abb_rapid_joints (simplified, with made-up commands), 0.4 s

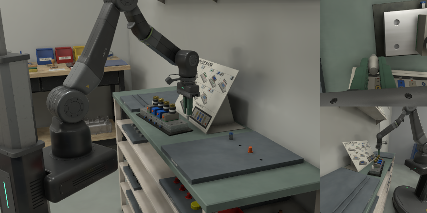R joints 17 40 85 0 54 9, 525 -209 98, -1 0 -100, 44 90 -1, 16. Torso joints 492. Base. Camera -715 -1007 548, 76 58 -28, 60 -80 -3
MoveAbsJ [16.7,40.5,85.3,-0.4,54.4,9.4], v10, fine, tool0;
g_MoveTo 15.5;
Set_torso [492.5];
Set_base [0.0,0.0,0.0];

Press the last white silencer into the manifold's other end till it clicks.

MoveAbsJ [11.4,42.1,86.2,0.0,51.8,14.4], v150, fine, tool0;
g_MoveTo 0.0;
Set_base [-0.1,-0.2,0.0];
